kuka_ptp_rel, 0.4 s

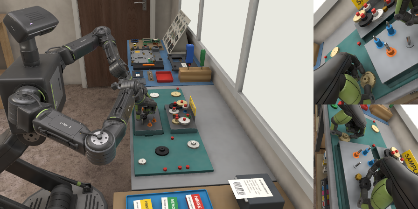R joints 78 35 -72 111 70 -70 24, 464 -27 49, 0 0 -100, 64 77 0, 13, tips 16 27 107, 18 66 108, 7 45 63, -11 43 56, -22 42 51. L joints 108 45 -115 126 55 -69 90, 454 146 17, 0 0 -100, -100 0 0, 15, tips 17 -26 106, 17 -68 107, 6 -43 74, -10 -40 66, -21 -39 60. Torso joints 291. Base. Camera 401 -1081 715, 10 87 -49, 99 -10 2

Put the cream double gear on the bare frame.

R: GRIP(0.0)
L: GRIP(7.5)
L: SET_thumb({thumb_x 0.1, thumb_y -5.2, thumb_z 0.0})
L: SET_index({index_x 0.5, index_y 6.7, index_z 0.1})
